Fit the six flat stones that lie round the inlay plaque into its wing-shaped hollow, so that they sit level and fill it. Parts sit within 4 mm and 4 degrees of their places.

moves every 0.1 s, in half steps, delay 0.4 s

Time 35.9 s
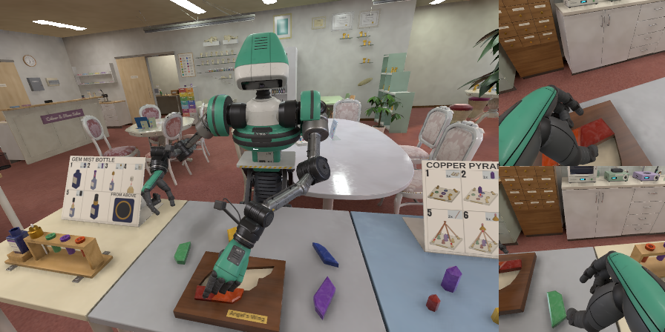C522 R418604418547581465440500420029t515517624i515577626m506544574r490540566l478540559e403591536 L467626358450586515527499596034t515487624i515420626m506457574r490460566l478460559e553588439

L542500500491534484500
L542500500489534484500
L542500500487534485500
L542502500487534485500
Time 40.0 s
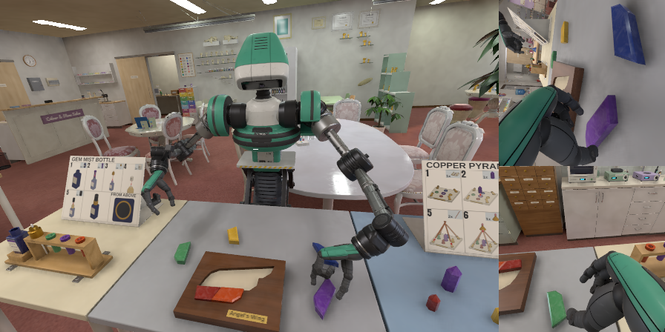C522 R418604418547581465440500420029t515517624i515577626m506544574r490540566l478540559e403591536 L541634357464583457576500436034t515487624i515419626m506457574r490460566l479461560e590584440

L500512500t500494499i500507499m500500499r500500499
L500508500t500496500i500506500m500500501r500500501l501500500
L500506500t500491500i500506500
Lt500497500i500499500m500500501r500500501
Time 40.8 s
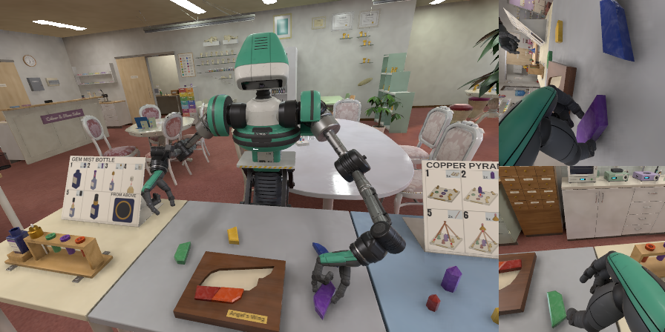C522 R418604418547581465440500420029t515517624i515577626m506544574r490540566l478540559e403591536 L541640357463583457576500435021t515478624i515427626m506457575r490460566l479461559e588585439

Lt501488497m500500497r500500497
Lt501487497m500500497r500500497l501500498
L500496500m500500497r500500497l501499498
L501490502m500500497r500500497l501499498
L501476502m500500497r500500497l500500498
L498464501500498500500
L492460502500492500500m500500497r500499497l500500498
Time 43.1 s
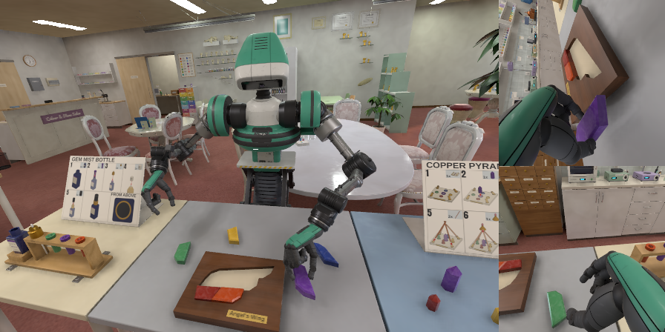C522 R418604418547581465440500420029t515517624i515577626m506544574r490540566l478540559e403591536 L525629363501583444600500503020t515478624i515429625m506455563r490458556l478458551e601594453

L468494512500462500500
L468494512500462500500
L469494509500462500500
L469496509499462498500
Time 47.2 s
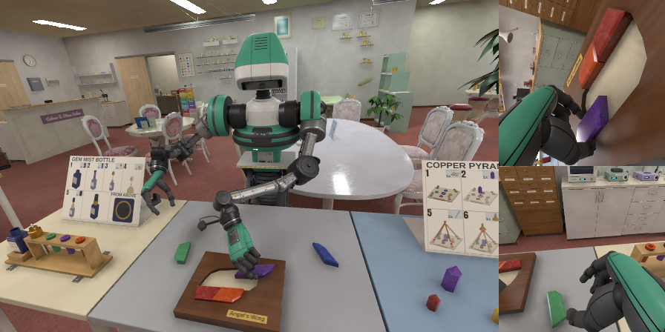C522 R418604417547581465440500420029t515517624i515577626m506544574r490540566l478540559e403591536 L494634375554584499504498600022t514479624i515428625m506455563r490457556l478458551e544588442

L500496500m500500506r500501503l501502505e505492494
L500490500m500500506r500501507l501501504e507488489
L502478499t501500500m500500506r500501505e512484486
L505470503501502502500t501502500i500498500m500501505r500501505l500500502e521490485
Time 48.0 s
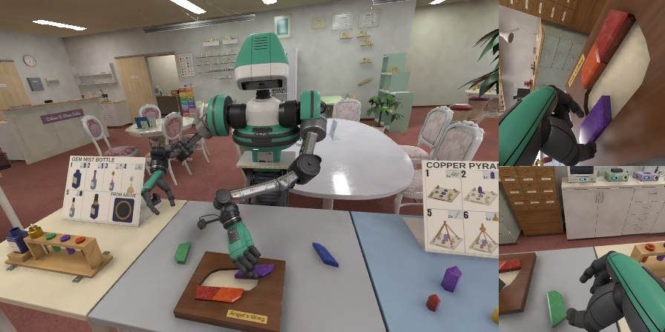C522 R418604418547581465440500420029t515517624i515577626m506544574r490540566l478540559e403591536 L494633375554584499504498600027t514482624i515425625m506456570r490459562l479460555e545586440

L551500516506528525500
L553502516508528527500
L550504514510530526500l501500501
L550504512510530526500
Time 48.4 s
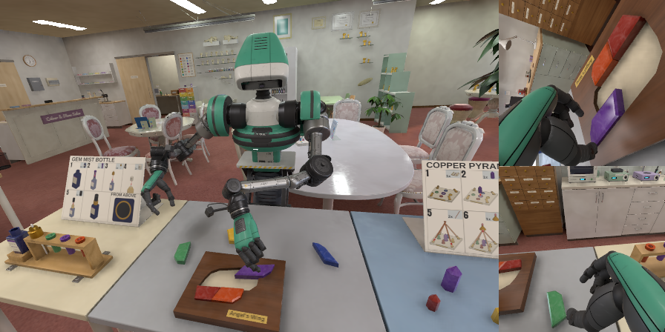C522 R418604418547581465440500420029t515517624i515577626m506544574r490540566l478540559e403591536 L498627377546589495514499599029t515484624i515423625m506457574r490460566l478460557e558588439

L550504512512528526500
L552504512514528525500
L552504512513530523500
L552504512515530523500
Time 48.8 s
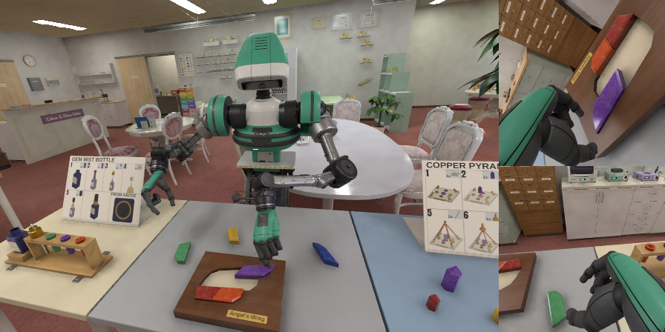C522 R418604418547581465440500420029t515517624i515577626m506544574r490540566l478540559e403591536 L507627379529595491532499595029t515484624i515423625m506456574r490460566l478461559e581593443

L549504510517530522500
L548504508519528521500
L550504508521528521500
L551506510521528521500
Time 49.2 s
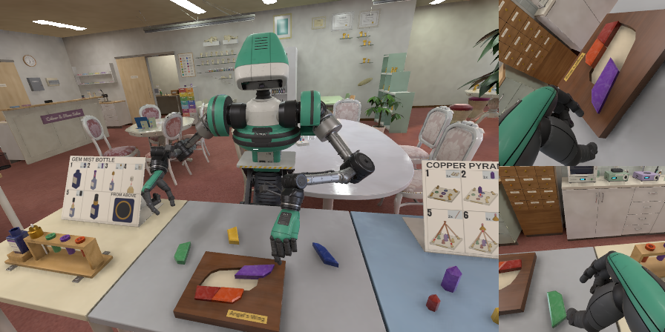C522 R418604418547581465440500420029t515517624i515577626m506544574r490540566l478540559e403591536 L518629383508600496554499584029t515484624i515423625m506456574r490460566l479461559e599591450

L550506508520528519500
L548506508522530518500
L548506508524530516500
L547506509525530515500
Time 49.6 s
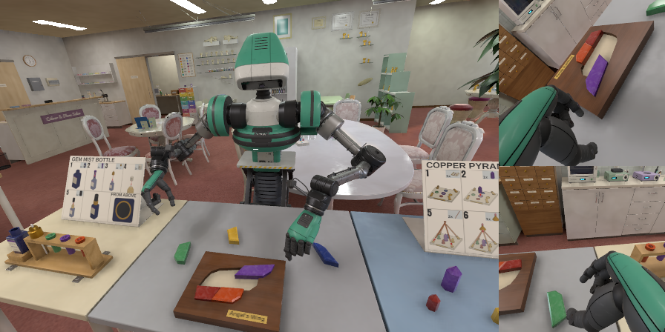C522 R418604418547581465440500420029t515517624i515577626m506544574r490540566l478540559e403591536 L528629386493599509571499570029t515484624i515423625m506456574r490460566l479461559e611587455

L544506508525528513500
L545506510526528511500
L545508510526530509500
L540512509524528510500
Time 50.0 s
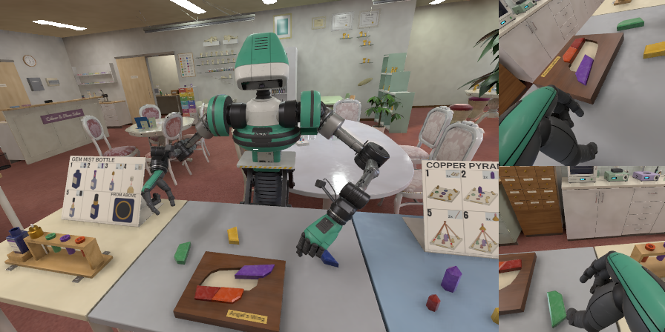C522 R418604418547581465440500420029t515517624i515577626m506544574r490540566l478540559e403591536 L536630388484596524583500555029t515484624i515423625m506456574r490460566l479461559e614585456

L529514508521522506500
L521510506515516502500
L511506503
hold
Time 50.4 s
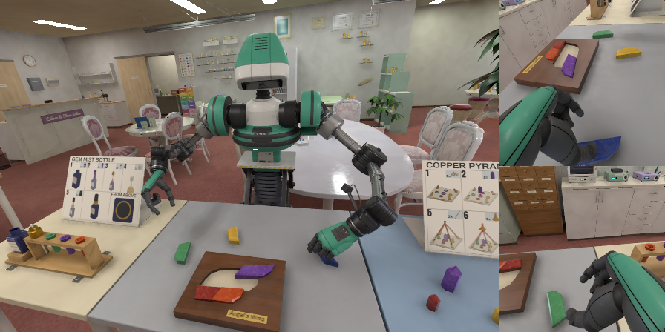C522 R418604418546581465440500420029t515517624i515577626m506544574r490540566l478540559e403591536 L547631391483587546594501534029t515484624i515423625m506456574r490460566l479461559e609585452

hold
L500500500500500500500
hold
hold
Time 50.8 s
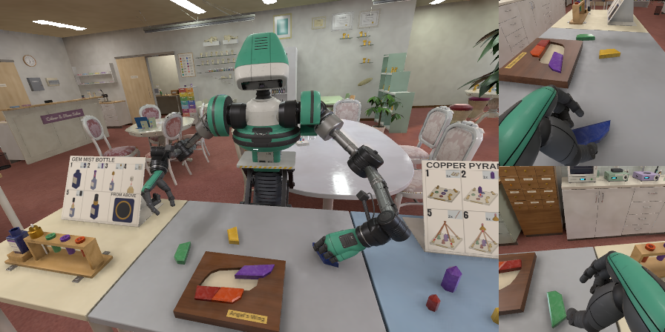C522 R418604417546581465440500420029t515517624i515577626m506544574r490540566l478540559e403591536 L552634392486581557597501523029t515484624i515423625m506456574r490460566l479461559e603585447

L501506502
L499512502502502499500t500498500i500502500
L499516502t500495500i501504500m500500499
L498516501500500500500t500498500i500502500m499500500
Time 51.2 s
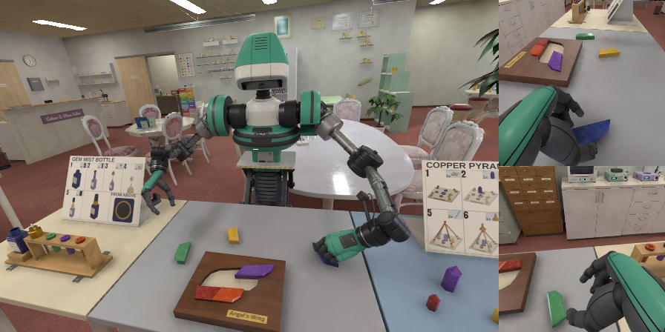C522 R418604418546581465440500420029t515517624i515577626m506544574r490540566l478540559e403591536 L552634393486581557597501523029t515484624i515423625m506456574r490460566l479461559e603585447

L500518500t500499500i500502500
L500516500t500495499i500506499m500500499r500500499l500500499
L500512500t500495500i500505500m501500500r499500500l500501500
L500508500t500491500i500509500m500500501
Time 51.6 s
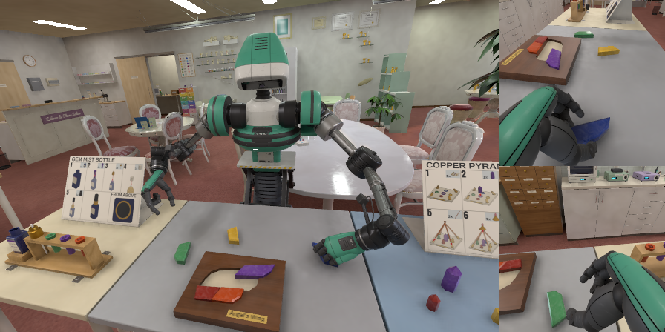C522 R418604418546581465440500420029t515517624i515577626m506544574r490540566l478540559e403591536 L552636393487580558598500522026t515482624i515424625m506456574r490460566l479461559e602586447

Lt500499500i500501500m500500501l500500501
Lt500494499i501506499m500500499r500500499l500499499
Lt500490497i501510497m500500497r501500497l501500497
Lt500488497i501511497l501500497
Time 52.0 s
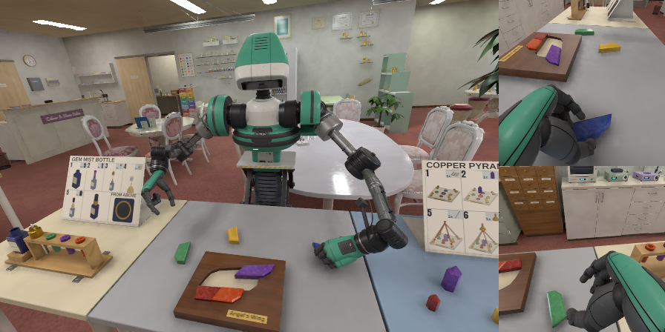C522 R418604418546581465440500420029t515517624i515577626m506544574r490540566l478540559e403591536 L552639393486581558598501522019t515477624i515429625m506457573r490460566l479461559e601587447

Lt501488497i501511497m500500497r500500497l501500497
L500500500m500500497r500500497l501500498
Lm500500497l500500498
L500496500m500500497r500500497l500500498
L500490500
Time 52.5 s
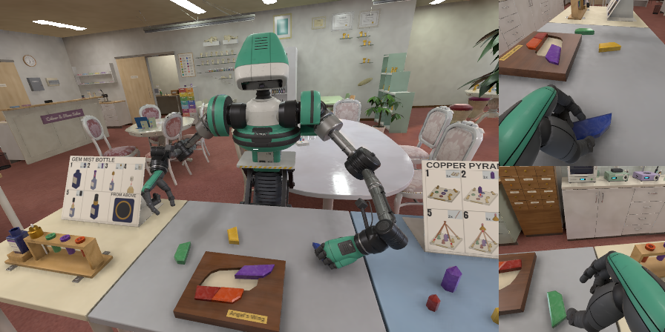C522 R418604418547581465440500420029t515517624i515577626m506544574r490540566l478540559e403591536 L552640393487581558598500522014t515474624i515433625m506457572r490460564l479461557e601587447

L500476500m500500497r500500497l500499498
L498466501500498500500
L487460498500492500500m500500497r500499498l500499498e518488503
L471464494500486500500
L451474490500478500500
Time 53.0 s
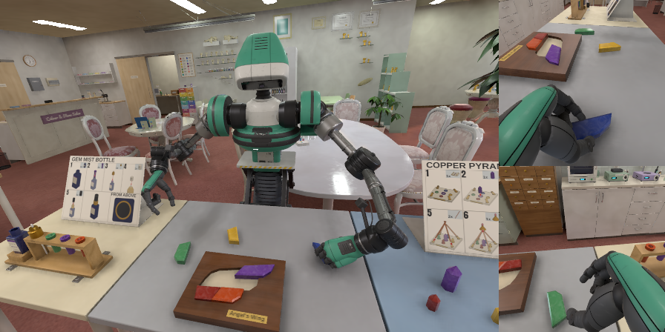C522 R418604418547581465440500420029t515517624i515577626m506544574r490540566l478540559e403591536 L552639393487581558598500522014t515474624i515433625m506457567r491460560l479461554e601587447

L436486488500470500500m500499499r499499499l500499499
L430490488501464502500
L427492486501462502500
L425494487500462500500m500499499r500498499
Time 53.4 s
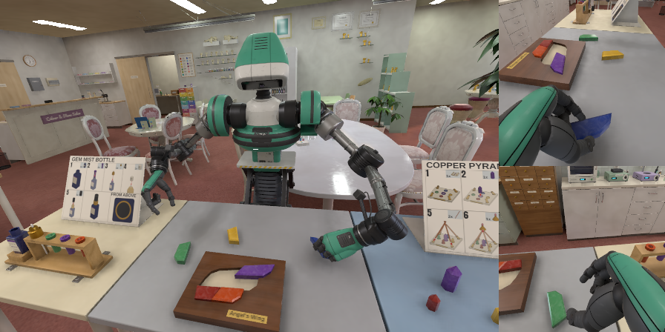C522 R418604418546581465440500420029t515517624i515577626m506544574r490540566l478540559e403591536 L549632392484581557596500527014t515474624i515433625m506456564r491460557l479459552e604585448

L425494487498464501500
L425492487498464501500
L425492487500462500500
L425494487500462500500e491504498
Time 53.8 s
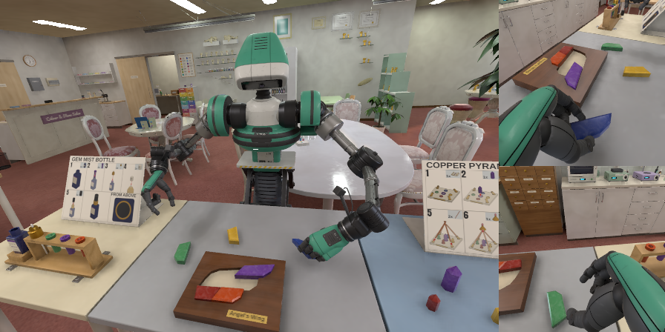C522 R418604417547581465440500420029t515517624i515577626m506544574r490540566l478540559e403591536 L536630390472580553589500546014t515474624i515433625m506456563r490459557l478459551e605587450

L425494487498462501500
L425494487498462501500
L425494487500464500500
L423494487500464500500
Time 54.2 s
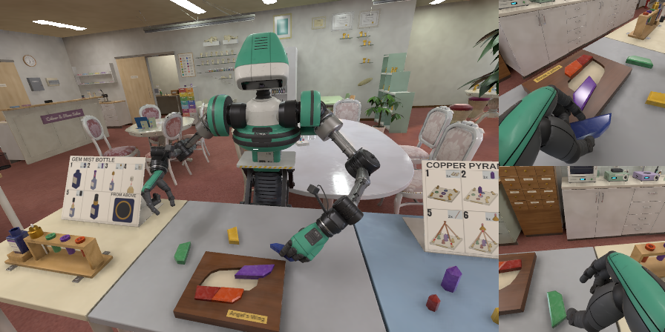C522 R418604418547581465440500420029t515517624i515577626m506544574r490540566l478540559e403591536 L518628386458580542571499571015t515474624i515433625m506455562r490457556l478458551e603590451

L423492487498462499500
L424494489498462499500
L424494489498464501500
L426498489500464500500
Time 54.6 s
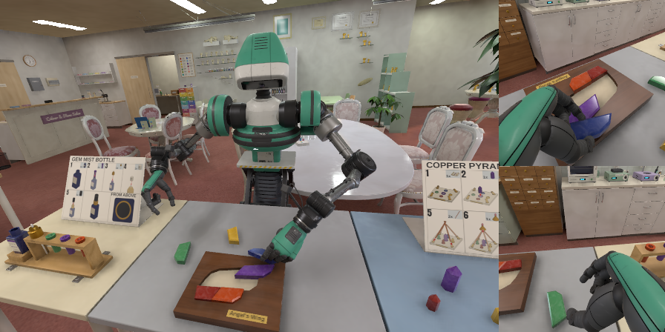C522 R418604418546581465440500420029t515517624i515577626m506544574r490540566l478540559e403591536 L502627383449580530550499587015t515474624i515433625m506455562r490457556l478458551e598592450

L430500488499466498500
L445504491498472499500
L463506494498480499500
L480506497499488498500
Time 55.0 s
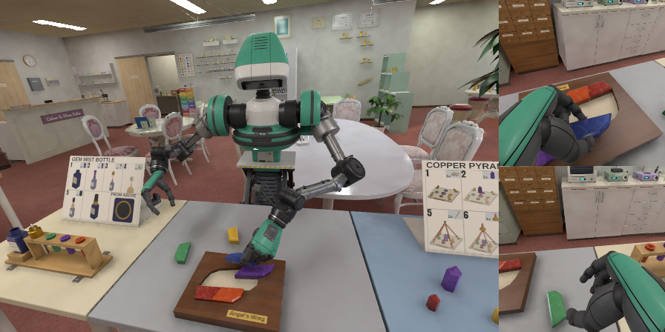C522 R418604418546581465440500420029t515517624i515577626m506544574r490540566l478540559e403591536 L485626379443580516525499597015t515474624i515433625m506455562r490457556l478458551e587596448

hold
hold
hold
hold
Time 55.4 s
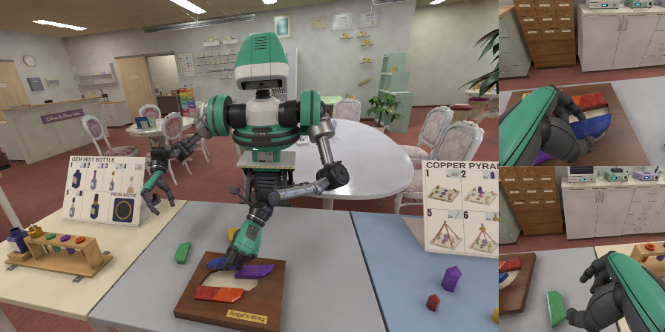C522 R418604417547581465440500420029t515517624i515577626m506544574r490540566l478540559e403591536 L473627377441581504505499600015t515474624i515433625m506455562r490457556l478458551e574600449

L499502498
L501508496501500502500
L501510496
L501512496501502502500
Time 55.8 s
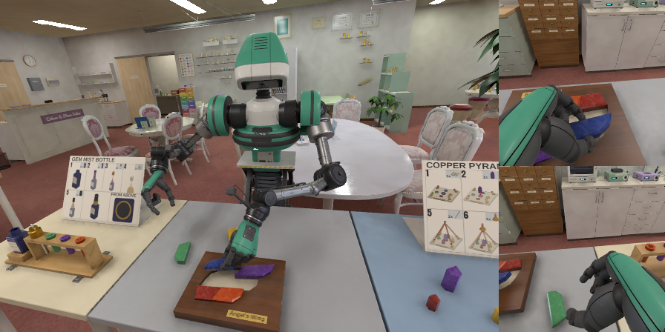C522 R418604417546581465440500420029t515517624i515577626m506544574r490540566l478540559e403591536 L473627377441581502503499600015t515474624i515433625m506455562r490457556l478458551e572600449

L499510498
L500512500
L501512502
L501512502
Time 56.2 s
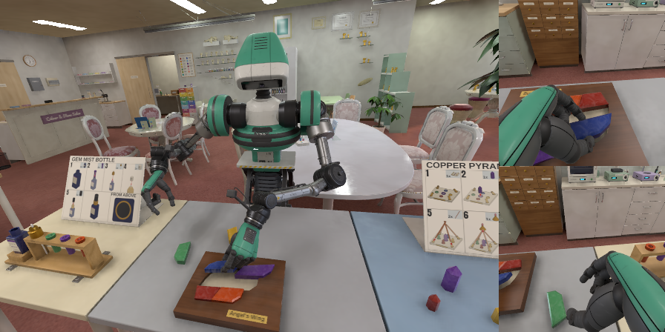C522 R418604418547581465440500420029t515517624i515577626m506544574r490540566l478540559e403591536 L472629376441580503503499600015t515474624i515433625m506455562r490457556l478458551e572600449

L500510500
L502508499
L502506501
L502504501
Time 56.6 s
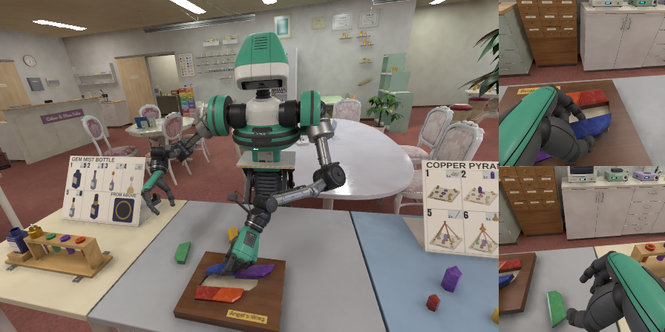C522 R418604418547581465440500420029t515517624i515577626m506544574r490540566l478540559e403591536 L472632376440580503504499600015t515474624i515433625m506455562r490457556l478458551e572601449

L502502501500502500500
L503500503
L503500503498502501500
Lt501492498i501508498
